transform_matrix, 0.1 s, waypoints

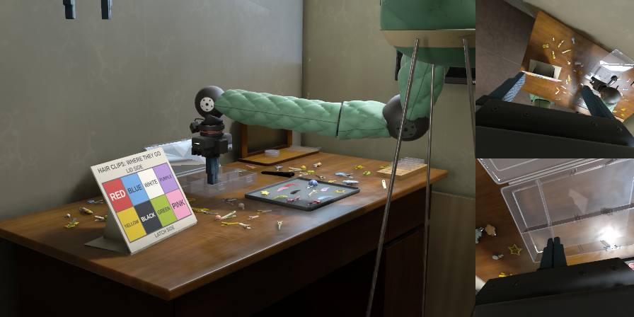R 730 -338 36, 0 0 -100, -24 -97 0, 1. L 849 -6 470, 0 0 -100, 0 -100 0, 110. Base. Camera -112 1153 450, 45 -87 -20, -89 -46 0
right matrix: 0.970 -0.243 -0.003 0.730 -0.243 -0.970 0.000 -0.338 -0.003 0.001 -1.000 0.036; gripper: 0.001
left matrix: 1.000 0.000 -0.002 0.849 0.000 -1.000 0.002 -0.006 -0.002 -0.002 -1.000 0.470; gripper: 0.110
base: 0.000 0.000 0.000

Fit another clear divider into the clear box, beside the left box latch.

right matrix: 0.973 -0.230 0.001 0.731 -0.230 -0.973 0.003 -0.338 0.001 -0.003 -1.000 0.030; gripper: 0.016
left matrix: 1.000 0.000 -0.001 0.849 0.000 -1.000 0.001 -0.006 -0.001 -0.001 -1.000 0.471
